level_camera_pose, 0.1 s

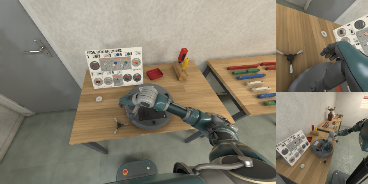R -59 566 288, -1 100 1, -86 -1 50, 74, tips 15 3 125, 21 91 126, 4 92 125, -12 93 122, -28 92 108. Base. Camera 1493, 0 81 59, 100 0 0
R485641322499600501414499550074t500500500i500500500m500500500r500500500l500500500 B500500500

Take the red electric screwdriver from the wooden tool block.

R495638332499600501419499559068t500502501i500497500m500497500r500498500l500499500
